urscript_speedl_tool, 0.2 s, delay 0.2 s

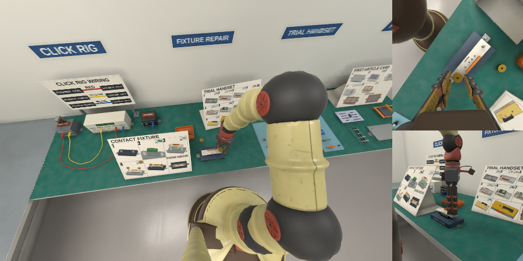R 160 862 363, 0 100 -1, -76 0 65, 36. Base. Camera 939, 0 87 50, 100 0 0

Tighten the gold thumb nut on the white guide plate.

speedl(in_tool([-0.003, 0.000, 0.004, -0.03, 0.02, -0.23]), a=5)
rq_move(220)
set_base([0.000, 0.000, 0.00])
